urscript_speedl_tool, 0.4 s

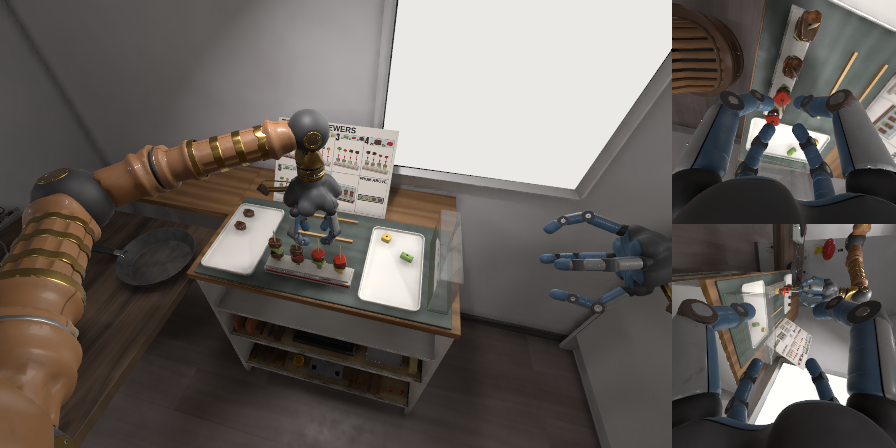R 451 499 392, -92 33 23, -5 -67 74, 112, tips 0 -66 179, 66 0 179, 0 66 178, -66 0 178. L -55 572 546, -1 100 0, -75 -1 66, 46, tips 0 33 179, 33 0 179, 1 -33 179, -33 -1 179. Base. Head 7 45. Camera 759, 0 71 71, 100 0 0

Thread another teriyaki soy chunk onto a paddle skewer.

speedl(in_tool([0.000, 0.000, 0.000, 0.00, 0.00, 0.00]), a=5) # right
rq_move(109) # right
set_thumb([0.000, 0.000, 0.000]) # right
set_index([0.000, 0.000, 0.000]) # right
set_middle([0.000, 0.000, 0.000]) # right
set_ring([0.000, 0.000, 0.000]) # right
speedl(in_tool([0.021, 0.193, -0.029, 0.00, -0.01, -0.03]), a=5) # left
rq_move(195) # left
set_thumb([0.000, 0.000, 0.000]) # left
set_index([0.000, 0.000, 0.000]) # left
set_middle([0.000, 0.000, 0.000]) # left
set_ring([0.000, 0.000, 0.000]) # left
set_base([0.000, 0.000, 0.000])
set_head([0.00, 0.00])
